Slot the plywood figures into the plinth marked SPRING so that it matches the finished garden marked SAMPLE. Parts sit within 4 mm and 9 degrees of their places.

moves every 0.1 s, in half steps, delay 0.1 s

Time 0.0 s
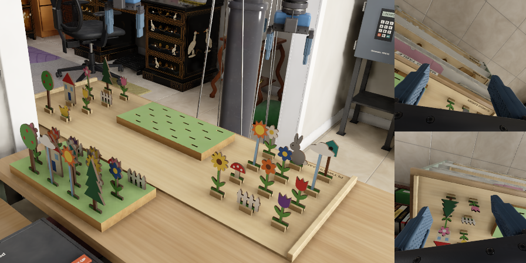C527 R444580577500600500596500474094e477545646 L566580527500600500596500474094e585537603

hold
B501500500
B503502498
R500500500 L500500500 B506504496
B509506494
B512507493
B515509492
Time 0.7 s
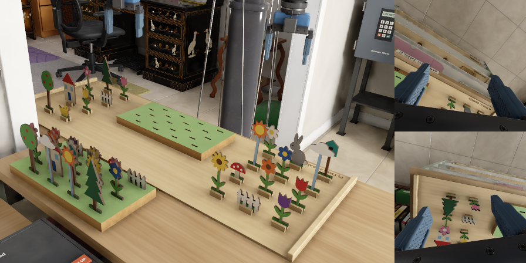C527 R443580576500600500596500473094e477545644 L565580524500600500596500472094e585537600

B517511490
B519512488
B522513486
B525514485
B527516484
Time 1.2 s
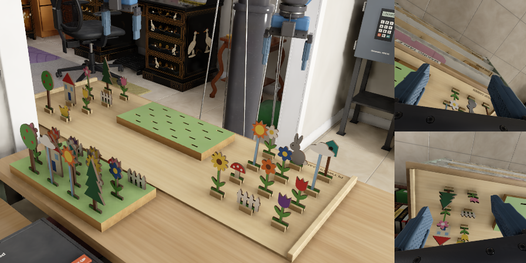C527 R442580569500600500595500469094e479545636 L561580513500600500595500469094e585537587

B528517484
B529518482
B531518481
B533519480
B534520480
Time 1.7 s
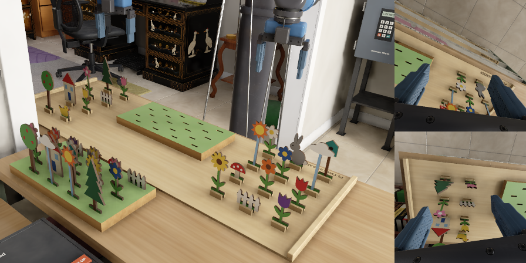C527 R439580559500600500593500462094e480545623 L554580494500600500593500462094e583537567

B534521480
B535521479
B535521479
B535521479
B534520479
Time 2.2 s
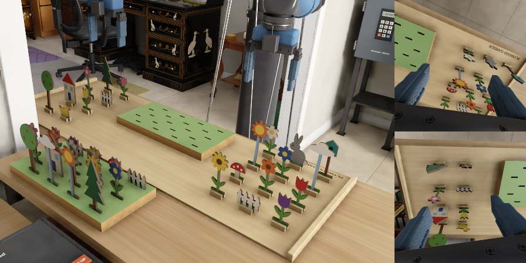C527 R435580546500600500589500455094e481545607 L545580473500600500589500455094e578537543

B534520479
B533520480
B532519481
B531518482
B530518483
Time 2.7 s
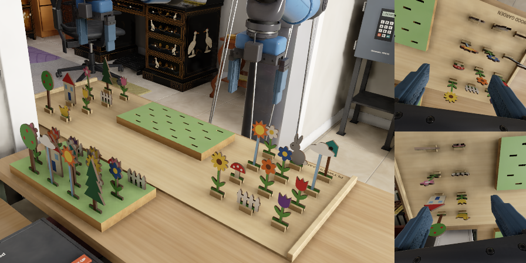C527 R430580535500600500586500448094e480545592 L533580453500600500585500448094e573537521

B528517483
B526516484
B524514486
B521513487
B519511488
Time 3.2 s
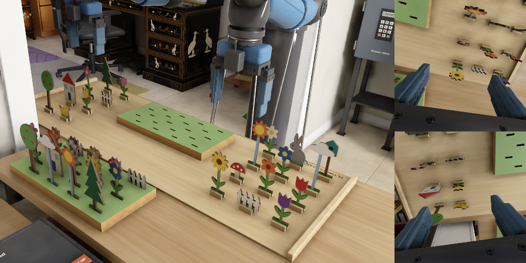C527 R425580526500600500582500443094e479545579 L523580437500600500582500443094e567537502

B516510490
B514508492
B511507493
B508505495
B505503497
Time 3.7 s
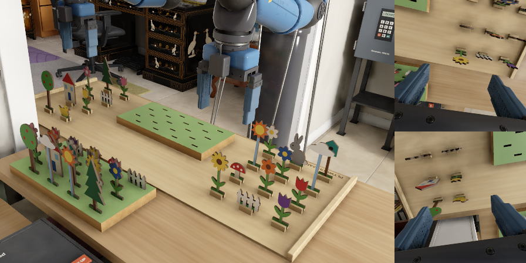C527 R422580521500600500580500440094e478545573 L517580429500600500580500440094e562537492

hold
hold
hold
hold
hold
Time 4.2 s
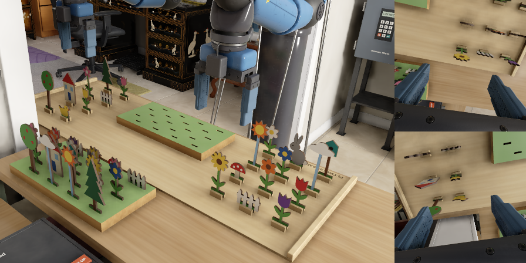C527 R421580520500600500580500440094e478545572 L516580428500600500580500439094e562537491

hold
R502502502498484502460 L502502502500516500460
R506502506498468504460 L504502506500532500460
R510502512498464502460 L508502510500538500460
R512504514500464500500 L510504514500538500460
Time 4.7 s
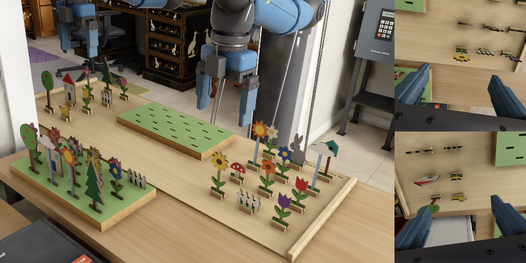C527 R422580521499600499586501449094e479545573 L516580428500600500572500430089e562538491

R514508516500464500460 L510508514500536500460
R514508516500464502460 L510508514500536500460
R514508516502462500465 L512506512500538500500
R514506514502462500500 L512508514500538500500
R514508516500464500500 L510508514500536500500
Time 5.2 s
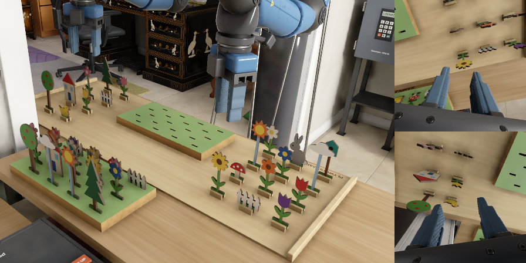C527 R425582525499600499598501483053e483548576 L519582432500600500542500409027e565541495

R514506516500464500500 L510506514500536500500
R514506516500464500500 L512506514500538500500
R514508516500464502500 L512506514500538500500
R514506516500464502500 L510508514500536500500
R514508516502464500500 L510508514500536500500
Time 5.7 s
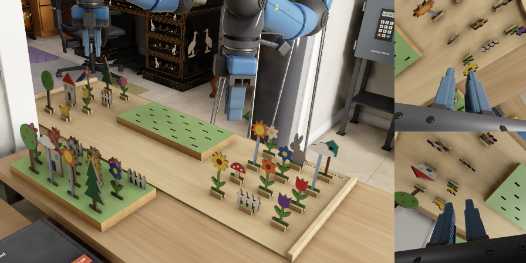C527 R429584529498600498598502518019e487549581 L522584436500600500508500400020e568543499

R514508514502464500500 L510506514500536500500
R514508516502464500500 L510508514500536500500
R514506516502464498500 L510506514500538500500
R514506516502464498500 L512506514500538500500
R514506516502464498500 L512508514500536500500
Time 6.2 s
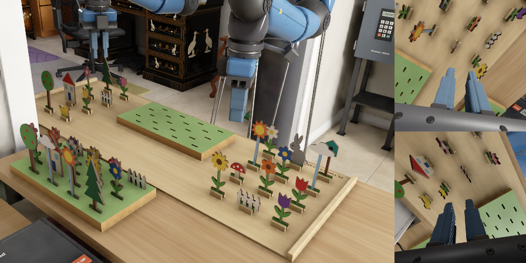C527 R433586533499600499586501551019e491551584 L525586439500600500472500404020e570545502

R512506514502462500500 L510506512500536500500
R510506510500464500500 L508506510500538500500
R508504506500466500500 L504504506500534500500
R502500504500478500500 L502500502500520500500
hold
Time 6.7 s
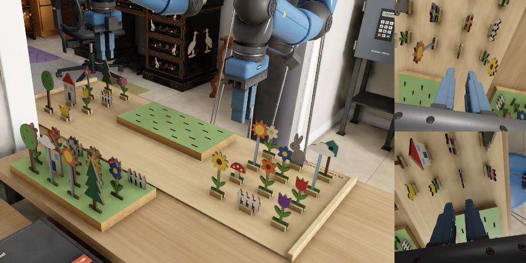C527 R436588537500600500564500577019e494552587 L527588442500600500441500419020e573547505

R500500500
hold
L500504500500500500500
L506530502
L510556502500502500500
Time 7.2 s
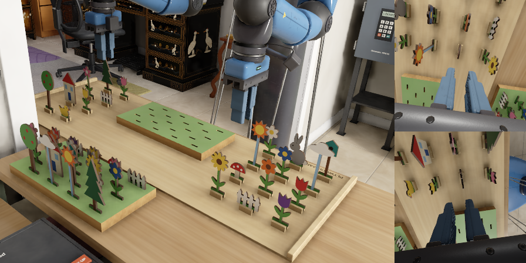C527 R436588537500600500561500579019e494552587 L527589442500600500439500421020e573547505

L508568500
L502570500
L500570500
L500566500
L500560502
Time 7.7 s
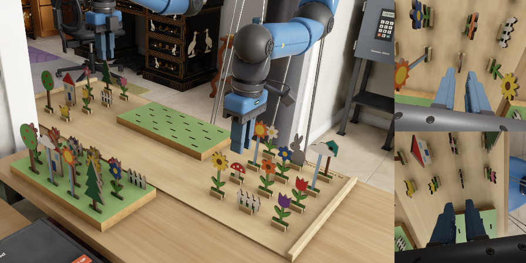C527 R436588537500600500561500579019e494552587 L529608442500600501438500422020e575548507

L500552502
L500540500
L500526500
L500514500
hold
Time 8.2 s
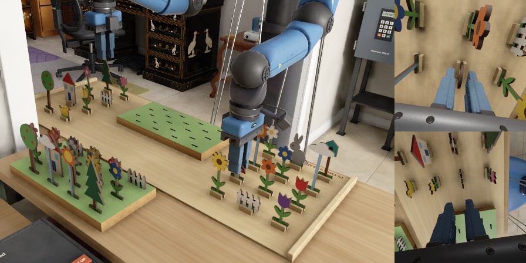C527 R436588537500600500561500579019e494552587 L529620442500600500438500422020e574548507

hold
L500498500500500500480
hold
hold
hold
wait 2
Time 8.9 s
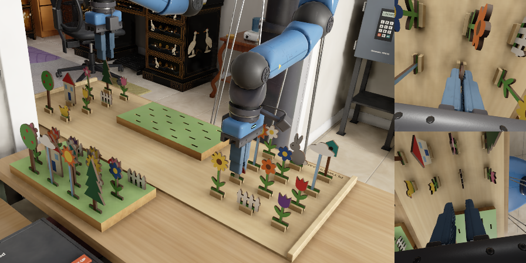C527 R436588537500600500561500579019e494552587 L528620442500600500438500422004e574548507

L500496500
L500478500
L500460504
R500504502 L494456522
R498512504 L486462542
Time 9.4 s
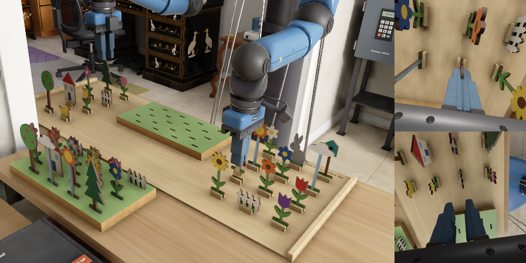C527 R436588537500600500561500579019e494552587 L528614443500600500438500422003e574548507

R498520506 L478470564
R498526506 L473476578
R498532506 L471482590
R496536506 L469488598
R496538508 L467492602
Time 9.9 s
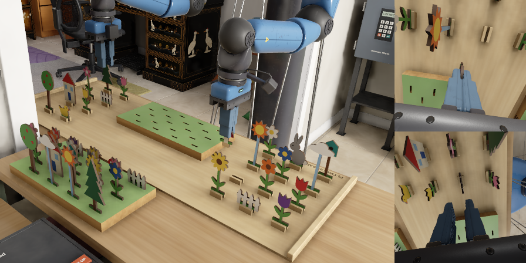C527 R435595538500600500561500579019e495552588 L521607463500600500438500422003e578551518

R496538506 L465498602
R496540506 L465502602
R496540506500502500500 L467506600
R498538506 L469510592
R498536506 L471512584
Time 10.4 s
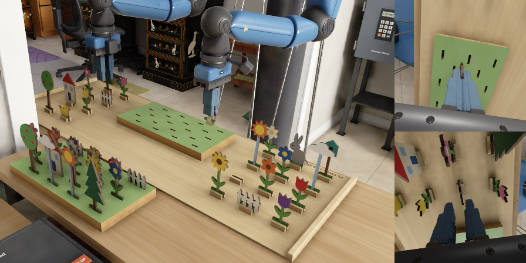C527 R434606540500600500562500579019e496552589 L512607491500600500438500422003e583552527

R498532504 L478516568
R498528504 L484520550
R500520502 L490522528
R500514500 L496520508
L498512500
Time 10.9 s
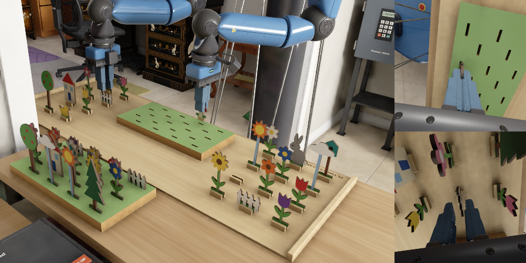C527 R434614541500600500562500578019e496552590 L508612505500600500438500422003e584553529

hold
hold
hold
hold
R502514500 L502502500
R504528498 L502506500
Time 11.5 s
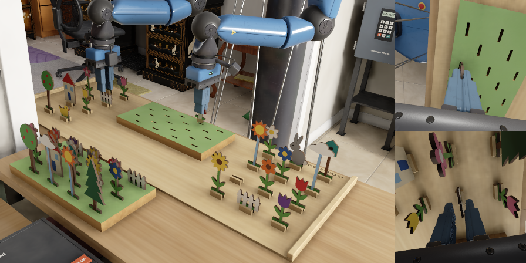C527 R434615541500600500562500578019e496552590 L507613505500600500438500422003e584553529

R504530498 L502510500
R502524500 L502512500
R500514502
L500502500
hold
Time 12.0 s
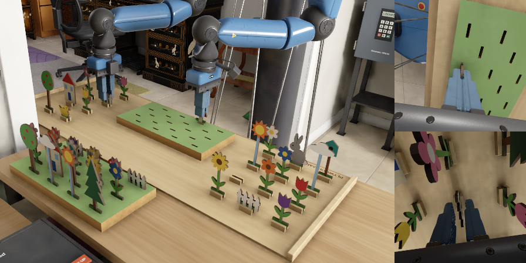C527 R434621541500600500562500578019e496552590 L508616505500600500438500422003e584553529

hold
L500506500
R500500500500500500481 L500512500500500500510
L500508500500500500509
hold
hold
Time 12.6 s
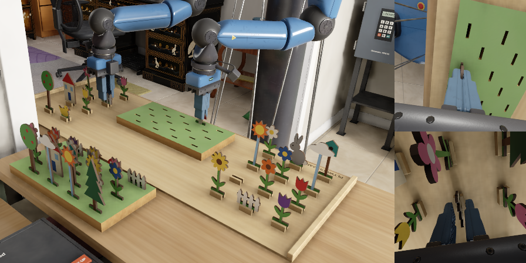C527 R434621541500600500562500578019e496552590 L508617505500600500438500422007e584553529

hold
hold
R502496500 L500496500
R502478500 L500474500
R502460500 L502452498500500500506
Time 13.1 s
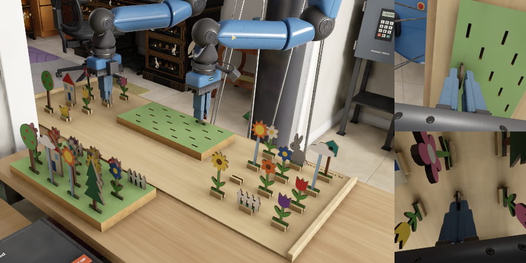C527 R434621540500600500562500578003e496552590 L508617505500600500438500422012e584553529

R510454498 L508446480
R520460494 L516450458
R530466490 L524456438
R538472486 L527462424
R548478484 L531468410
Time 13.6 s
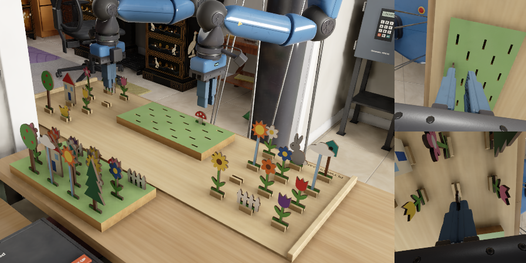C527 R438610539500600500562500578003e499553591 L511604497500600500438500422018e584553528

R554482484 L535474402
R556486482 L535482400
R560492482 L535488398
R562496482 L535496398
R564500482 L533502396
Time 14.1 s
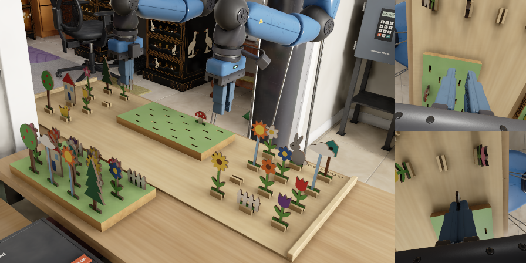C527 R453606535500600500562500579003e504553595 L520597470500600501438500422018e580552521

R562502480 L531508396
R560506480 L531514396
R558508482 L527524396
R554512484 L521530398
R548514486 L515536400
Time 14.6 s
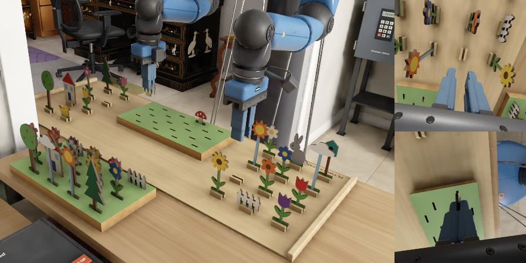C527 R470607529500600500562500578003e507553600 L529601441500600501438501422018e574548506

R542516488 L511542404
R534518490 L505546416
R524518492 L502542434
R512520496 L500530462
R504520500 L498518488
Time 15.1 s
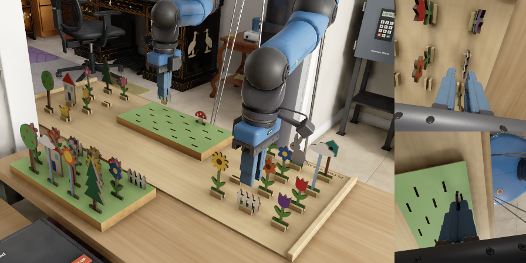C527 R480611526500600500562500578003e507553601 L532612417500600501438501422018e568537486

R500512502
hold
hold
hold
R502502500 L500516502
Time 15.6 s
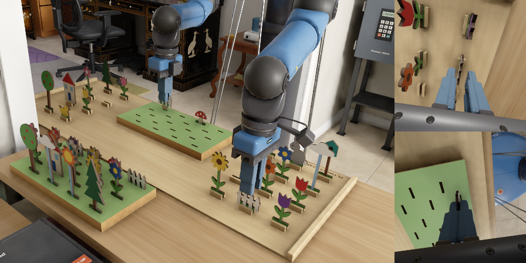C527 R481614526500600500562500578003e507553601 L532614416500600500438500422018e567536484

R502506502 L498530502
R500510502 L498530502
R500512502 L500524502
L500514502
R500502500
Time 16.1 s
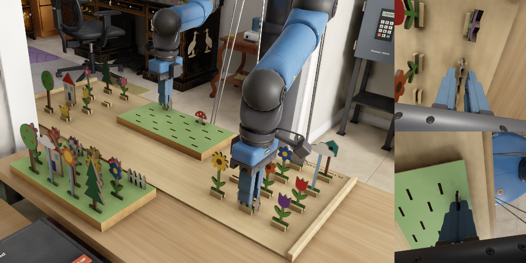C527 R481616526500600500562500578003e507553601 L532621416500600501438500422018e566534483

hold
hold
R500506500
R500512500500500500510 L500498500500500500482
R500508500500500500509
hold
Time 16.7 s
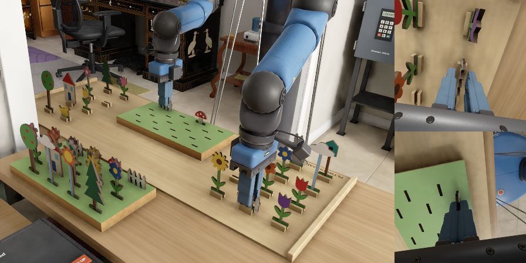C527 R481618526500600500562500578003e507553601 L532621416500600500438500422018e566534482

hold
hold
hold
R500496500 L500496500
R500474500 L500480500
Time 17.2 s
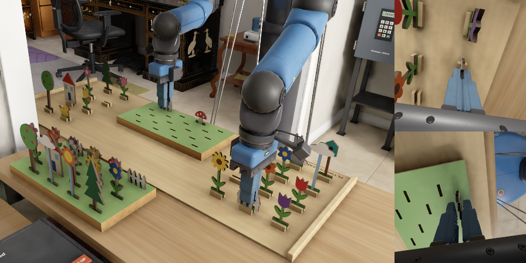C527 R481618526500600500562500578012e507553601 L532621416500600500438500422004e566534482

R498452500500500500507 L500460504
R484448498 L500456522
R466454494 L498462546
R446462488 L494468566
R432472484 L493474580
